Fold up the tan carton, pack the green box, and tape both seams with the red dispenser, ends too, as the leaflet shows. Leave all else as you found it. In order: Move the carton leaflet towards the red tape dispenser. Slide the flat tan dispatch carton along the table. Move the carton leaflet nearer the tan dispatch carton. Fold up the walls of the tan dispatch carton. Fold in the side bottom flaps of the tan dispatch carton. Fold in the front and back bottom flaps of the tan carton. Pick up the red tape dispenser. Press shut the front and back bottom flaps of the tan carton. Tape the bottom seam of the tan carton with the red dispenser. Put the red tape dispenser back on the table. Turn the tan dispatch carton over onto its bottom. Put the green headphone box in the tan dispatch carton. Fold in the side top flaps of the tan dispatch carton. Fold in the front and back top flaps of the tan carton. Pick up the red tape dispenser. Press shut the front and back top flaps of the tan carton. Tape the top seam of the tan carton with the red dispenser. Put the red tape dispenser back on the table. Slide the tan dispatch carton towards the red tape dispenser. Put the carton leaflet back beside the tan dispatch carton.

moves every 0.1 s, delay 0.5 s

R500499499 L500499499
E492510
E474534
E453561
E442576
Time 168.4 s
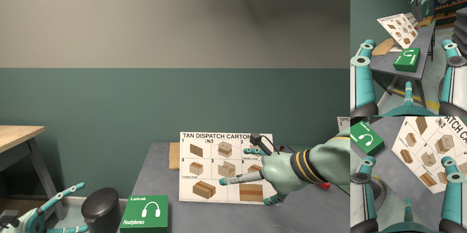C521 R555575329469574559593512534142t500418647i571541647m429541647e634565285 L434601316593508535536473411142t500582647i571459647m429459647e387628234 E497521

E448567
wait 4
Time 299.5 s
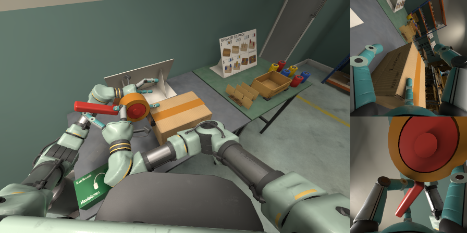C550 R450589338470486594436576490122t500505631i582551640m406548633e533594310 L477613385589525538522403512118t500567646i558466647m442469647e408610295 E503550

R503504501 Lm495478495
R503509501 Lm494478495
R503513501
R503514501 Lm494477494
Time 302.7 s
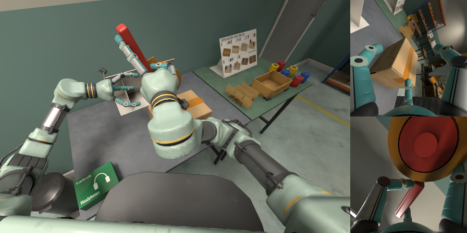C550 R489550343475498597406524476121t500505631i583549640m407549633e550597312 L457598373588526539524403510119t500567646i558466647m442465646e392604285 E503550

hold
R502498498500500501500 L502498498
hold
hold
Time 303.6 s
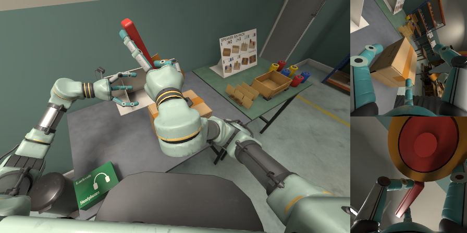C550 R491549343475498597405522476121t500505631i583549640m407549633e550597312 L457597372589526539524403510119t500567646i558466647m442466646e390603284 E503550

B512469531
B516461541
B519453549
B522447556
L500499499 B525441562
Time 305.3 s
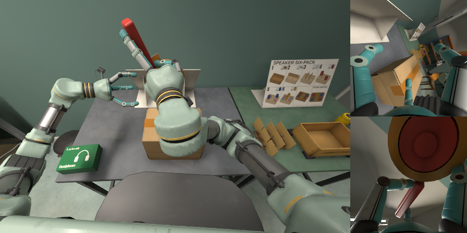C550 R491549343475498597405522476121t500505631i583548640m407549633e548597310 L456597373589526539524403510119t500567646i558466647m442466646e388603286 E503550

B504488513
hold
hold
hold
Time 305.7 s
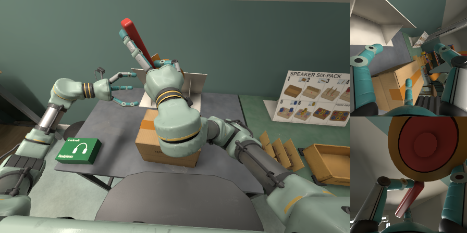C550 R490549343475498597405522476121t500505631i583548640m407549633e548597310 L456597372589526539524403510119t500567646i558466647m442466646e388603284 E503550

hold
hold
hold
hold
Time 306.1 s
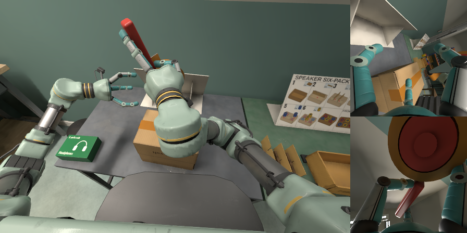C550 R491549343475498597405522476121t500505631i583548640m407549633e549597311 L456597372589526539524403510119t500567646i558466647m442466646e389603283 E503550

hold
hold
hold
hold
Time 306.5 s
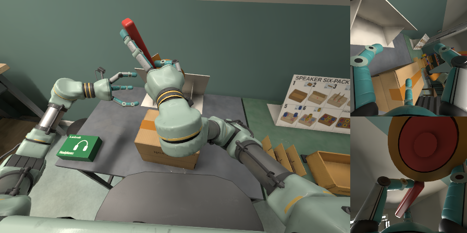C550 R491549343475498597405522476121t500505631i583548640m407549633e550597312 L457597372589526539524403510119t500567646i558466647m442466646e391603284 E503550

hold
R503498499
R503499499500500501500
R503499499
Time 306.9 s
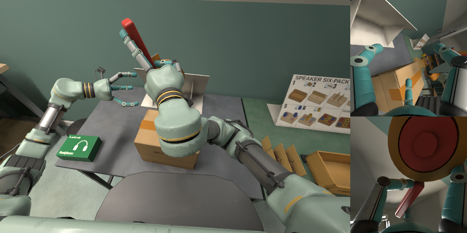C550 R491549343475498597406523476121t500505631i583548640m407549633e550597312 L457597372589526539523403510119t500567646i558466647m442466646e391603284 E503550

R503499500499500502500
R504499500
R504499500499500502500
R504499499499500501500
R504499499499500502500
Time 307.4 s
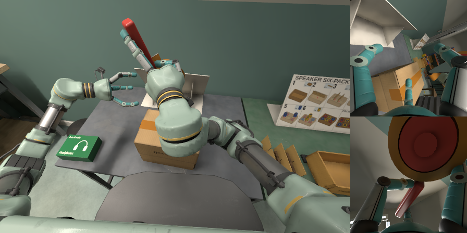C550 R491549343475498597405522476121t500505631i583548640m407549633e551597312 L457597372589526539524403510119t500567646i558466647m442466646e390603284 E503550

R504499500
R504499500499500502500
R504499500
R504499500499500501500
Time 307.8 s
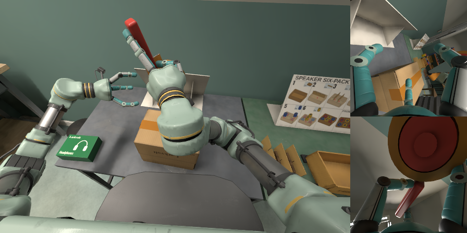C550 R492550344475498597405520476121t500505631i583548640m407549633e551598311 L457597372589526539524403510119t500567646i558466647m442466646e390603284 E503550

R504499500499500501500
R504499500499500502500
R503500499499500502500
R503500499499500502500
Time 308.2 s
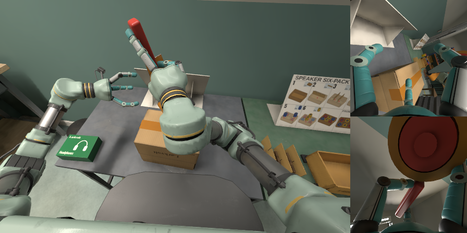C550 R493550344475499597405518476121t500505631i583548640m407549633e552598311 L457597372589526539524403510119t500567646i558466647m442466646e390603284 E503550

R504499499
R504499500499500501500
R504499500499500501500
R504499500499500502500
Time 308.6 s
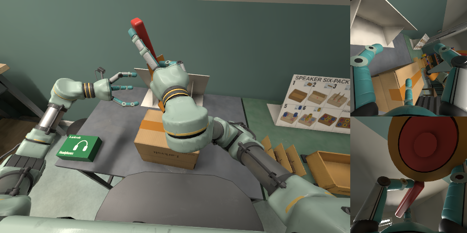C550 R494550345475500597404516475121t500505631i583548640m407549633e553599311 L457597372589526539524403510119t500567646i558466647m442466646e390603284 E503550

R504499500499500502500
R504499500
R504499499499500501500
R504499499499500501500
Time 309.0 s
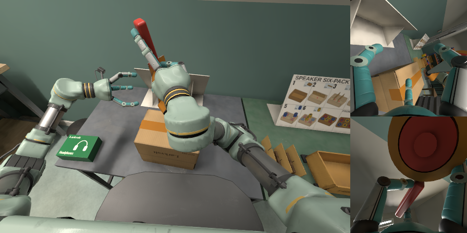C550 R495551345475501597404514475121t500505631i583548640m407549633e553600310 L457597372589526539524403510119t500567646i558466647m442466646e390603284 E503550

R504499499499500502500
R504499500499500502500
R504499500499500502500
R504499500
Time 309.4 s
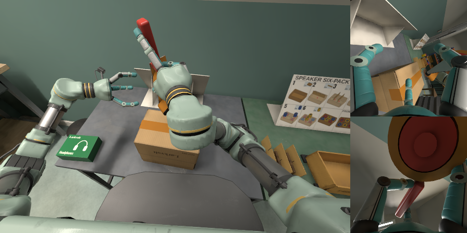C550 R496551346475502597404511475121t500505631i583548640m407549633e554600310 L457597372589526539524403510119t500567646i558466647m442466646e390603284 E503550

R504499500499500501500
R504499500499500501500
R504499500499500502500
R504499499499500502500
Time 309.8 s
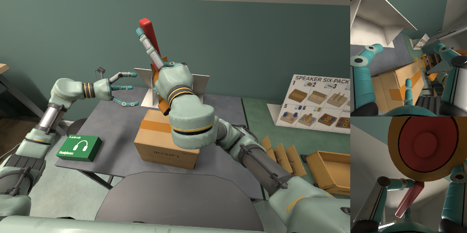C550 R497552346475503597404509475121t500505631i583548640m407549633e554601309 L457597372589526539524403510119t500567646i558466647m442466646e390603284 E503550

R504499499499500502500
R504499499499500502500
R504499500
R504499500499500501500
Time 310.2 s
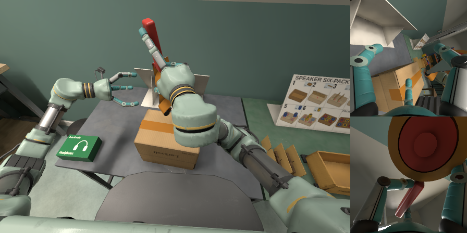C550 R498552347475504597404507475121t500505631i583548640m407549633e555601309 L457597372589526539524403510119t500567646i558466647m442466646e390603284 E503550

R504499500499500501500
R504499499498500502500
R504499499
R504499499499500502500
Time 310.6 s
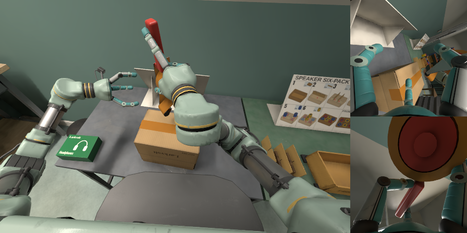C550 R499553347475505597403505474121t500505631i583548640m407549633e556602309 L457597372589526539524403510119t500567646i558466647m442466646e390603284 E503550

R504499500
R505499500499500502500
R505499500
R504500500499500502500
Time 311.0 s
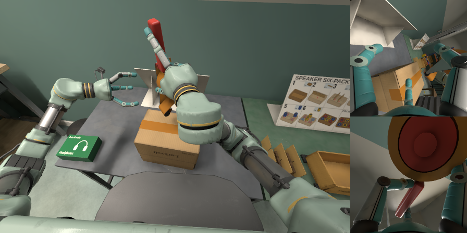C550 R500553348475506597403503474121t500505631i583548640m407549633e556603308 L457597372589526539524403510119t500567646i558466647m442466646e390603284 E503550

R504500499499500501500
R504499500499500502500
R505499499
R505499500499500502500
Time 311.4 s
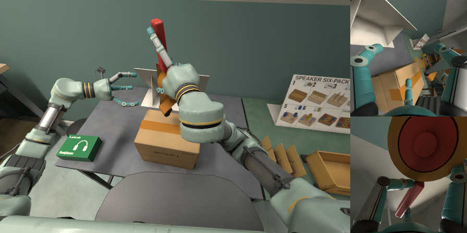C550 R501554349475507596403501474121t500505631i583548640m407549633e557603308 L457597372589526539524403510119t500567646i558466647m442466646e390603284 E503550

hold
R504499500498500502500
R504499500e505498501
R504499500499501502500e506498501
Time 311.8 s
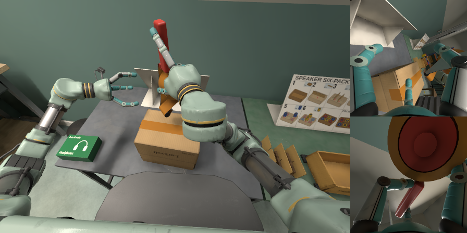C550 R502555349474508596403498474121t500505631i583548640m407549634e558604308 L457597372589526539524403510119t500567646i558466647m442466646e390603284 E503550

R504499500499501501500e506498502
R504499499499500502500e505500500
R505499499
R505499499499500502500
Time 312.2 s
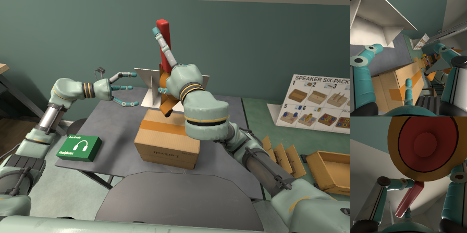C550 R503555350474509596403496474121t500505631i583548640m407549634e559604307 L457597372589526539524403510119t500567646i558466647m442466646e390603284 E503550

R505499500
R504500500499500502500
R504499500499500501500
R504499500499500502500
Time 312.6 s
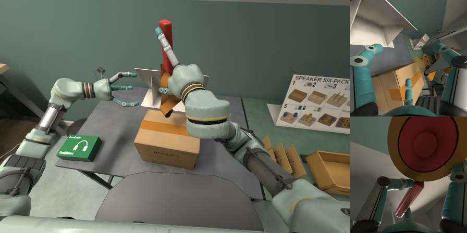C550 R504556350475510596403494475121t500505631i583548640m407549634e560604307 L457597372589526539524403510119t500567646i558466647m442466646e390603284 E503550

R504499499499501502500
R504499499
R505499499499500501500
R505499500499500501500
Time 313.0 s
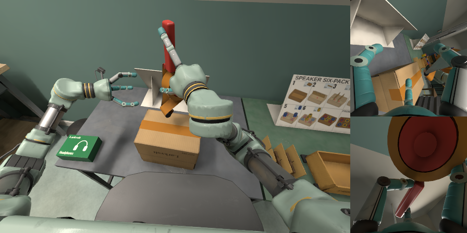C550 R505556351474510596403492475121t500505631i583548640m407549634e561605307 L457597372589526539524403510119t500567646i558466647m442466646e390603284 E503550

R504499499499500501500
hold
hold
hold
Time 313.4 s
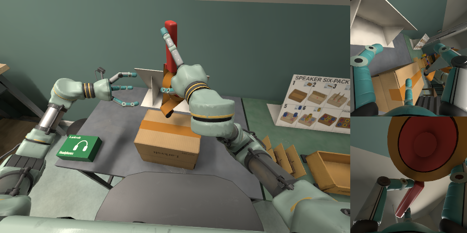C550 R506557351475511596404490476121t500505631i583548640m407549634e561606306 L457597372589526539524403510119t500567646i558466647m442466646e390603284 E503550

R502498499500500501500
R503499500499500502500
R504499500
R505499500499500502500
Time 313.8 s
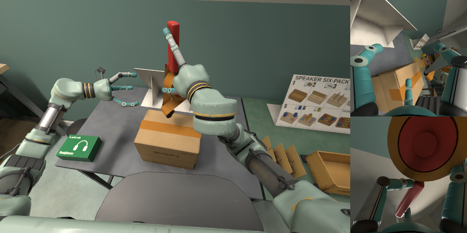C550 R507557351475512596404488476121t500505631i583548640m407549634e562606306 L457597372589526539524403510119t500567646i558466647m442466646e390603284 E503550

R505499499499500501500
R505499499499500502500
R504499499
R504499500499501502500
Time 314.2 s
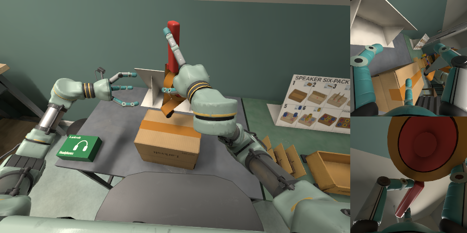C550 R507557352474512596404488476121t500505631i583548640m407549634e562606306 L457597372589526539524403510119t500567646i558466647m442466646e390603284 E503550

R504499500498501502500
R504500500
R504500499499500502500
R505500499499500502500
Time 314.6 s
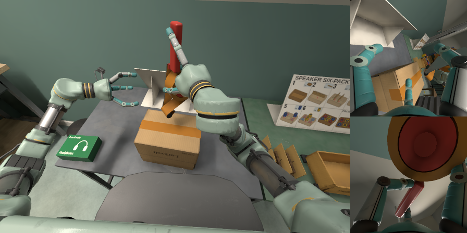C550 R509557352474513596404486476121t500505631i583548640m407549634e563606305 L457597372589526539524403510119t500567646i558466647m442466646e390603284 E503550

R505499499
R505499500499500501500
R505499500499500501500
R505499500499500502500
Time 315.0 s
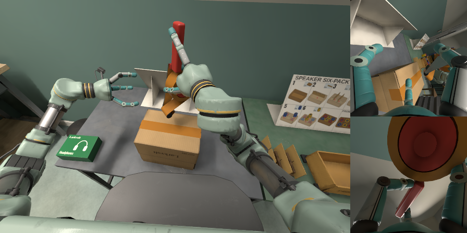C550 R510558353475514596404483477121t500505631i583548640m407549634e563607305 L457597372589526539524403510119t500567646i558466647m442466646e390603284 E503550

R505499500499500502500
R504499499499501502500
R504499499
R504499499499500502500
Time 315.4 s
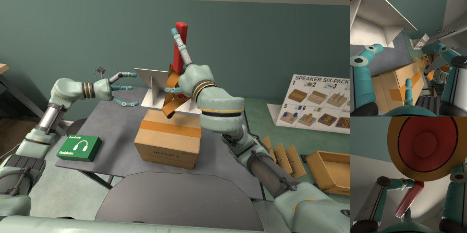C550 R511559353474515595404481477121t500505631i583548641m407549634e564608305 L457597372589526539524403510119t500567646i558466647m442466646e390603284 E503550

R505499500499500502500
R505499500498500502500
R505499500
R504499499499501502500
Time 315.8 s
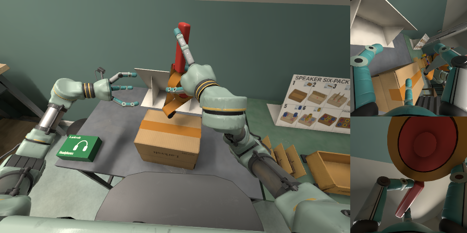C550 R512559354474516595405479478121t500505631i583548641m407549634e565608304 L457597372589526539524403510119t500567646i558466647m442466646e390603284 E503550

R504499499499500502500
R504499499499500502500
R505499500499500502500
R505500500499501502500
